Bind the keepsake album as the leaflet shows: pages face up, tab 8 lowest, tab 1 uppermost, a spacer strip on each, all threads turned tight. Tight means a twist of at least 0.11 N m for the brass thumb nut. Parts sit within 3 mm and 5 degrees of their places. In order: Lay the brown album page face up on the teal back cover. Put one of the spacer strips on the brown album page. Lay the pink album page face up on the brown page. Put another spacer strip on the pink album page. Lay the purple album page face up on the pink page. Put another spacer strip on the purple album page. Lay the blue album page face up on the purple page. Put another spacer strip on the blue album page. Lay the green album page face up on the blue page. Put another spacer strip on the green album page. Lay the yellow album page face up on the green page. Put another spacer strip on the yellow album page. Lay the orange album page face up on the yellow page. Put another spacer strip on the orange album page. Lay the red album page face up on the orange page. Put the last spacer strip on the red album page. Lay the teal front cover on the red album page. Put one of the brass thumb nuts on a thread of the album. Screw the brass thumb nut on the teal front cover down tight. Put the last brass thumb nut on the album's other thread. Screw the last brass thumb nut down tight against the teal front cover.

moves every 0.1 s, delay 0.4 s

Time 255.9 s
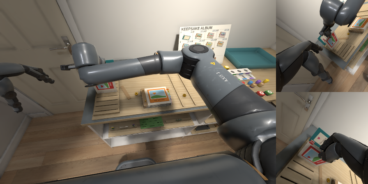C552 R449597352499600506485493599000t516540623i524555624m506555624r487540559e547555322 L417569301500600500480500402096t517513622i529394623m506393625r482393621e399516191 E492552

hold
hold
R508499501
R517497502
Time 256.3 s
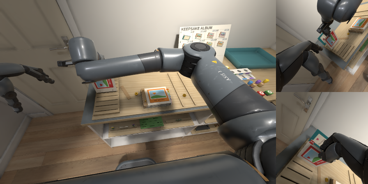C552 R449593352499600506485494599000t516540623i524555624m506555624r487542557e546553322 L417569301500600500480500402096t517513622i529394623m506393625r482393621e399516191 E492552

R529495504
R540493506e539498499
R548493507e545495497
R550492507e548496493
R548492507498501501500e545497491
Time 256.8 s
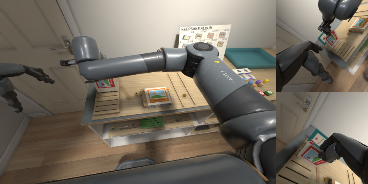C552 R453593352499600506485493599000t516540623i524555624m506555624r486543556e550553322 L417569301500600500480500402096t517513622i529394623m506393625r482393621e399516191 E492552

R544491508497503502500
R537491508495506503500
R531491509492509505500
R526492509490511507500
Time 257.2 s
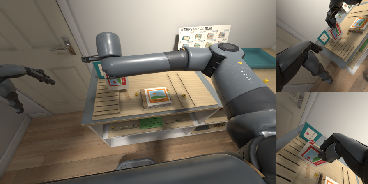C552 R474590356498600507485493599000t516540623i524555624m506555624r486543556e573552320 L417570301500600500480500402096t517513622i529394623m506393625r482393621e399516191 E492552

R523492509489512508500
R522494508489512508500
R523496507489512508500
R524499506489512508500
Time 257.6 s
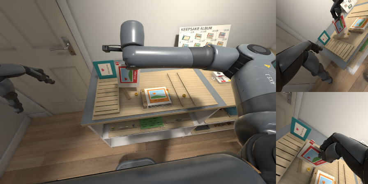C552 R488587359493600500493500600000t516540623i524555624m506555624r486543556e583552316 L417570301500600500480500402096t517513622i529394623m506393625r482393621e399516191 E492552

R524501505489512508500
R524504505489512508500e516498490
R524505505489512508500e516498489
R524506503489512508500e516501488
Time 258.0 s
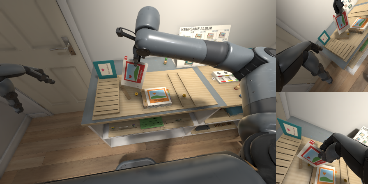C552 R498584362479597486510517598000t516540623i524555624m506555624r486543556e591552312 L417570301500600500480500402096t517513622i529394623m506393625r482393621e399516191 E492552

R525507501489512508500e516503487
R525509501489512508500
R525510500489512508500
R524511498489512508500
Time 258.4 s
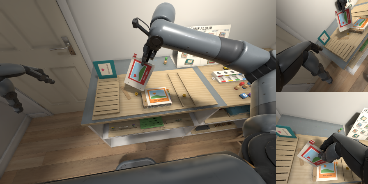C552 R508585364464590475524535591000t516540623i524555624m506555624r486543556e598552308 L417570301500600500480500402096t517513622i529394623m506393625r482393621e399516191 E492552

R524512497489512508500
R524513497489512508500
R524514496489512508500
R524515494489512508500
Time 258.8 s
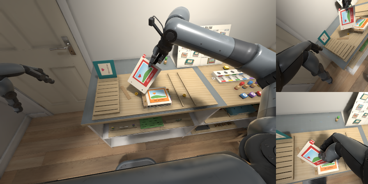C552 R518588364448580469534553578000t516540623i524555624m506555624r486543556e605553302 L417569301500600500480500402096t517513622i529394623m506393625r482393621e399516191 E492552

R523515492489512508500t504525489m500488493
R522516491489512508500
R521517491489512508500
R521519490489512508500
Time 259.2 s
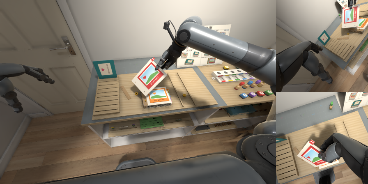C552 R528594363433567467539569561000t516540623i524555624m506555624r486543556e611554295 L417569301500600500480500402096t517513622i529394623m506393625r482393621e399516191 E492552

R521520489489512508500
R520521488489512508500
R519522486489512508500
R517522486489511508500
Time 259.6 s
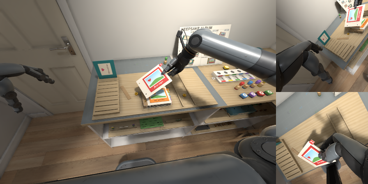C552 R537600360420553471539582541000t516540623i524555624m506555624r486543556e617554286 L417569301500600500480500402096t517513622i529394623m506393625r482393621e399516191 E492552

R515520487490510507500
R512515491493508505500
R508510494496505503500
R504504497498502501500
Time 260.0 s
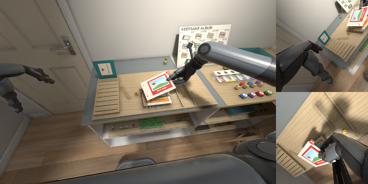C552 R545609355410538479534592519000t516540623i524555624m506555624r486543556e621552279 L417569301500600500480500402096t517513622i529394623m506393625r482393621e399516191 E492552

hold
R499500500
hold
hold
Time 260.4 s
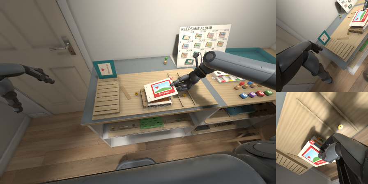C552 R551616351405528486528596505000t516540623i524555624m506555624r486543556e623551274 L417569301500600500480500402096t517513622i529394623m506393625r482393621e399516191 E492552

hold
R500500500500500501500
hold
hold
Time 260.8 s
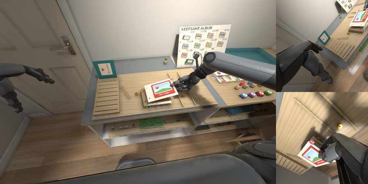C552 R551616351405528486528596504000t516540623i524555624m506555624r486543556e623552274 L417569301500600500480500402096t517513622i529394623m506393625r482393621e399516191 E492552

hold
R496502498501500501500
R492504497502500502500
R489505497502500502500
R489506497502500502500
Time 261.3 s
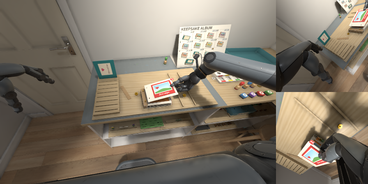C552 R551616351405527486527596504000t516540623i524555624m506555624r486543556e623552274 L417569301500600500480500402096t517513622i529394623m506393625r482393621e399516191 E492552

R492506498
R497505499
R499504500t504524489i499485493
R500505500
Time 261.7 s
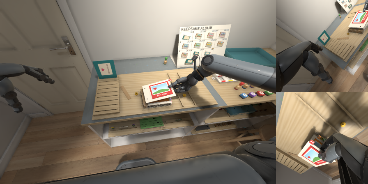C552 R547618350404525487525597507000t516540623i524555624m506555624r486543556e623553274 L417569301500600500480500402096t517513622i529394623m506393625r482393621e399516191 E492552

R500506500
R500506500
R500506500
R500506500
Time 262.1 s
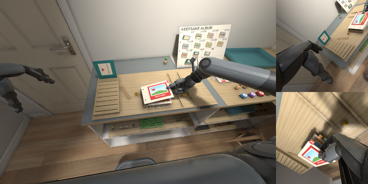C552 R545620349404525487524597507000t516540623i524555624m506555624r486543556e623554274 L417569301500600500480500402096t517513622i529394623m506393625r482393621e399516191 E492552

R500504500
R500503500
hold
hold
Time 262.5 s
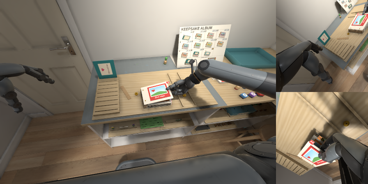C552 R545623350404525487524597507000t516540623i524555624m506555624r486543556e623556275 L417569301500600500480500402096t517513622i529394623m506393625r482393621e399516191 E492552

hold
hold
hold
hold
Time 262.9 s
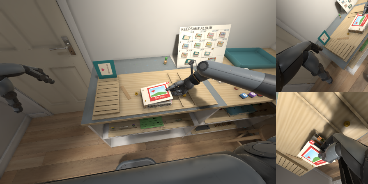C552 R545624350404525487524597507000t516540623i524555624m506555624r486543556e623556275 L417569301500600500480500402096t517513622i529394623m506393625r482393621e399516191 E492552

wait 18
Rt504523490m500489494
Rt502511496i499493497m500495497
Rt500499500i500501500m500499500
Rm500501500
Rt500499500i500501500m500502500
Rt500499500i500502500m500502500
Rt500497500i500503500m500503500
Rt500494500i500505500m500504500r500498504
Rt500495500m500504500r500497506
Ri500502500r500498507
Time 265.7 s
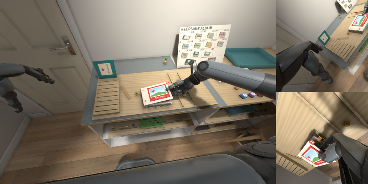C552 R545624350404525487524597507003t516537623i524557625m506557624r486543556e623556275 L417569301500600500480500402096t517513622i529394623m506393625r482393621e399516191 E492552

Rr500499506
R500500500500500498500r500500504
R501500500500500495500r500500503
R501500500500500491500
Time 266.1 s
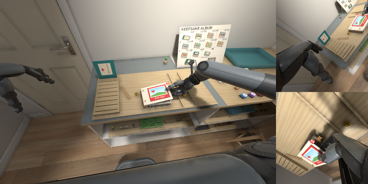C552 R545624350404525487524597507013t516532623i525562625m506562624r487540561e623556275 L417569301500600500480500402096t517513622i529394623m506393625r482393621e399516191 E492552

R501501500500500487500
R502501500501500484500
R503501500501501483500
R506500501501501484500
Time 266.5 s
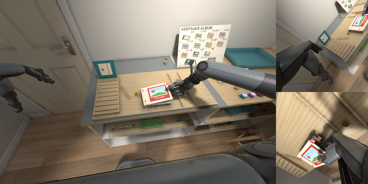C552 R546624350405528487527596507014t516532623i525563625m506562624r487540566e622556275 L417569301500600500480500402096t517513622i529394623m506393625r482393621e399516191 E492552

R510500501501500486500
R513498502501500487500
R516496502501500488500
R515491502501500488500
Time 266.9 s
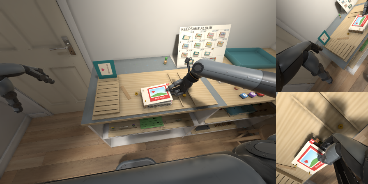C552 R547625350413548488548588508014t516532623i525562625m506562624r487540566e622554277 L417569301500600500480500402096t517513622i529394623m506393625r482393621e399516191 E492552

R512485501502500487500
R505482501503496486500
R498482502504491486500
R489487503504484488500e493503515
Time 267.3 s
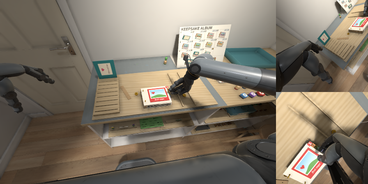C552 R553625351424565489564576509014t516532623i525562625m506562624r487540566e621552278 L417569301500600500480500402096t517513622i529394623m506393625r482393621e399516191 E492552

R482494503505477491500e492506516
R478499503505472493500e491509517
R476500503505470494500
R475499503505470494500
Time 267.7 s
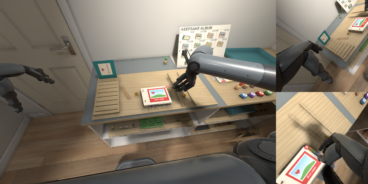C552 R556618351440579489577561517014t516532623i525562625m506562624r487540566e620551280 L417569301500600500480500402096t517513622i529394623m506393625r482393621e399516191 E492552

R474501502505469494500
R474501502505469495500
R475501502505469495500
R475500502506470496500
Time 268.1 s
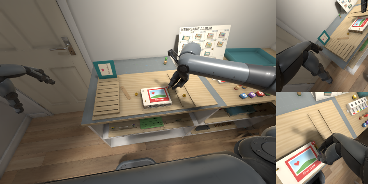C552 R548618352457587475570549551014t516532623i525562625m506562624r487540566e617555287 L417570301500600500480500402096t517513622i529394623m506393625r482393621e399516191 E492552

R475501501506470498500
R476501501505469500500e495502506
R477501501505469502500e497499504
R477501501506469504500
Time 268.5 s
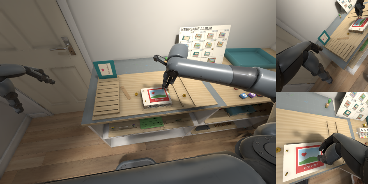C552 R537618353480592467543539582014t516532623i525562625m506562624r487540566e612559294 L417570301500600500480500402096t517513622i529394623m506393625r482393621e399516191 E492552

R477501501506469505500
R477502500505469505500
R477502500505469505500
R478501501505469505500
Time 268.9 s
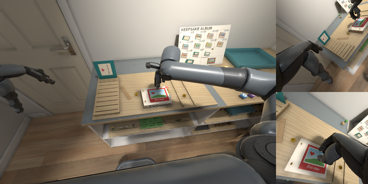C552 R526618353497595470496530595014t516532623i525562625m506562624r487540566e608561297 L417570301500600500480500402096t517513622i529394623m506393625r482393621e399516191 E492552

R478501501505469505500
R478501501505469505500
R477501500505469505500
R478501500506469505500e489500510
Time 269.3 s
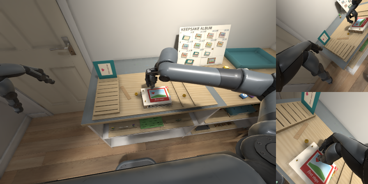C552 R517619354503597477456522587014t516532623i525562625m506562624r487540566e607562298 L417570301500600500480500402096t517513622i529394623m506393625r482393621e399516191 E492552

R478501501506469505500e487501511
R478502501505469504500
R477502500505469504500
R476504501504470504500
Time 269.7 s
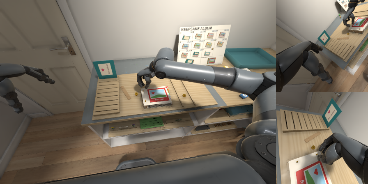C552 R506620354505599488416510554014t516532623i525562625m506562624r487540566e602564303 L417570301500600500480500402096t517513622i529394623m506393625r482393621e399516191 E492552

R474508501503472503500
R471511502502473502500
R468513503501475501500
R468515502500476500500
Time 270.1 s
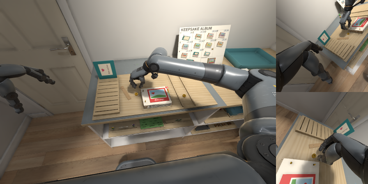C552 R498621355502600497401503516014t516532623i525562625m506562624r487540566e597566307 L417570301500600500480500402096t517513622i529394623m506393625r482393621e399516191 E492552

R470514502500478500500
R476511502500482500500
R483508501500487500500
R491504501501493500500
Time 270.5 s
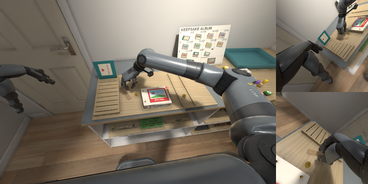C552 R485625355500600500403500476014t516532623i525562625m506562624r487540566e581571314 L417570301500600500480500402096t517513622i529394623m506393625r482393621e399516191 E492552

R497502500
hold
hold
hold
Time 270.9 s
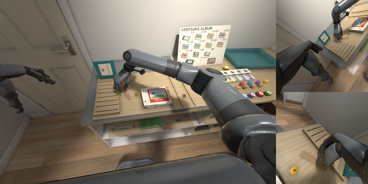C552 R475631356500600500413500451014t516532623i525562625m506562624r487540566e565574318 L417570301500600500480500402096t517513622i529394623m506393625r482393621e399516191 E492552

hold
hold
hold
hold
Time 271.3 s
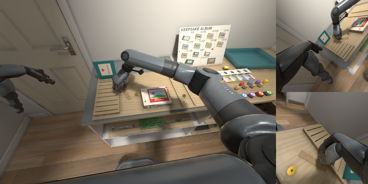C552 R474631356500600500414501449014t516532623i525562625m506562624r487540566e563574318 L417570301500600500480500402096t517513622i529394623m506393625r482393621e399516191 E492552

hold
R503503502t500498500i500502500m500501500
R507507504
R509512505
R509515505e502502499
R505514503
R502511502
R500508500
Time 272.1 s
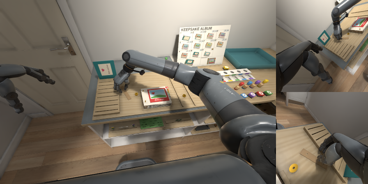C552 R476633357500600501414501449017t516530623i525564625m506563624r487540566e564575318 L417570301500600500480500402096t517513622i529394623m506393625r482393621e399516191 E492552

R500504500
Rm500501501
Rm500502501
hold
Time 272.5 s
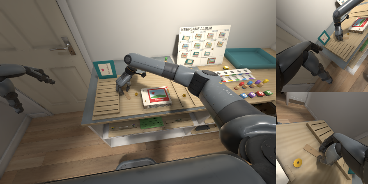C552 R477639358500600500414500449017t516530623i525564625m506563624r487540566e563576317 L417570301500600500480500402096t517513622i529394623m506393625r482393621e399516191 E492552

hold
hold
Rm500503501
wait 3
Rm500503501
Rm500504501
hold
hold
R499501499
hold
hold
Rm500504501
hold
Rm500505501
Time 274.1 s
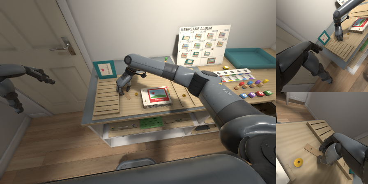C552 R477639358500600501414500449017t516530623i525564625m506563624r487540566e563576317 L417570301500600500480500402096t517513622i529394623m506393625r482393621e399516191 E492552

Rt501502500i500497500m500500501
Rt501504500i500495500m500496500
hold
Rt500503501i500495500m500495500
Rt500503500i500495500m500495500
Rt500504500i500495500m500495500
Rt500501500i499494500m500494500
Rt500503499i500499500m500498499
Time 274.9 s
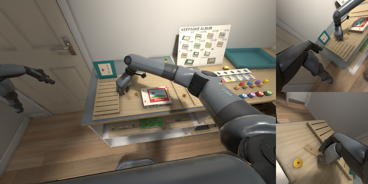C552 R477639358500600500414500449010t517533623i525560625m506560625r487540566e563577317 L417570301500600500480500402096t517513622i529394623m506393625r482393621e399516191 E492552

R502502501t500507498i500499499m500496498r500500499
R502502501t501512497i500498498m500495497r500500497 L501500501
Rt501513496i500497498m500494497
Rr500500497
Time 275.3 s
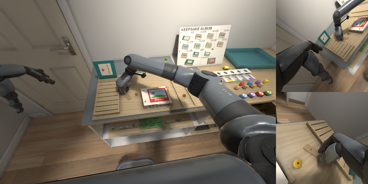C552 R477639358500600501414500449006t517533624i524554625m506557626r487540566e563576317 L417570301500600500480500402096t517513622i529394623m506393625r482393621e399516191 E492552

R500501501t501512496r500500497 L499500500
R500498500r500500497
R500495500r500500497
R500491501
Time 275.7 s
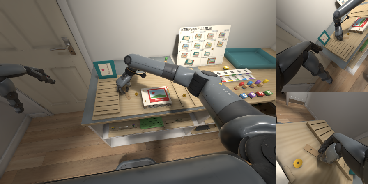C552 R477639358500600501414500449006t517533624i524555624m506558625r487540564e563576317 L418570302500600500480500402096t517513622i529394623m506393625r482393621e399516192 E492552

R500489500r500501497
R500490500
R501492500
Rr500501499
